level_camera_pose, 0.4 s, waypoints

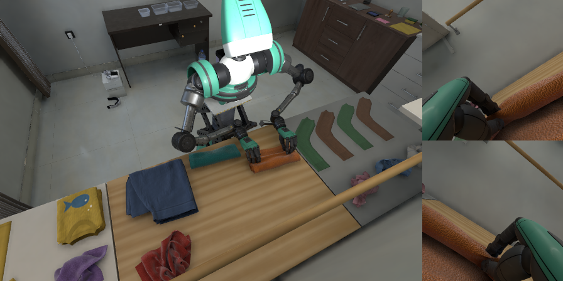R 254 899 556, 34 70 -63, 25 -71 -66, 4, tips 18 33 125, 21 53 126, 7 50 127, -13 48 122, -28 49 110. L 426 899 610, 16 69 -70, -25 72 65, 4, tips 18 -34 125, 22 -54 127, 6 -52 128, -13 -48 122, -28 -49 110. Base. Camera 1738, 1 80 61, 100 -1 0
R564725389534570437525429434004t500500500i500500500m500500500r500500500l500500500 L607725403516569430475572565004t500500500i500500500m500500500r500500500l500500500 B500500500

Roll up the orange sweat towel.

R564725388534570437525429434000t502537482i497475488m497487493r500499500 L607725402516569429475572565000t502462481i496525488m499514492r500501499
